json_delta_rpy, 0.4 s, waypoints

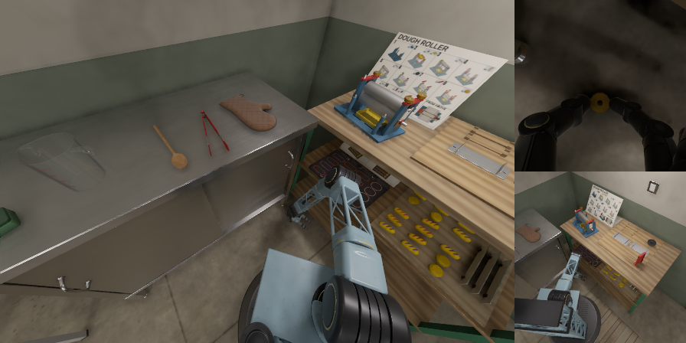R 651 110 26, 25 -6 -97, -24 -97 -1, 25, tips 0 -26 178, 30 124 157, 0 23 179, -30 125 156. Base. Head 17 52. Camera 23 243 1369, 59 17 -79, 29 -96 1

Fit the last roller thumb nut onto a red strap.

{"arm": {"position": {"x": -3.0, "y": -0.1, "z": 8.8}, "rotation": {"roll": -0.7, "pitch": -0.1, "yaw": -0.1}, "grip": 0.07, "thumb": {"thumb_x": 0.0, "thumb_y": 5.1, "thumb_z": -1.0}, "index": {"index_x": 0.0, "index_y": 0.4, "index_z": 0.0}, "middle": {"middle_x": 0.0, "middle_y": -7.8, "middle_z": -2.1}, "ring": {"ring_x": 0.0, "ring_y": -0.3, "ring_z": -0.5}}, "head": {"pan": -0.1, "tilt": 0.0}}
